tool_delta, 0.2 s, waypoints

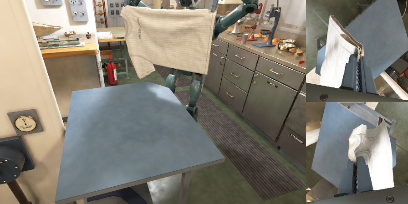R -190 109 1484, -21 92 -32, 49 39 78, 4. L 336 108 1153, -22 92 -33, -50 -40 -77, 4. Base. Camera 1490, 0 52 85, 100 0 0

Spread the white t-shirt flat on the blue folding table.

R500500500500500500502 L500500500500500500496 B501510494
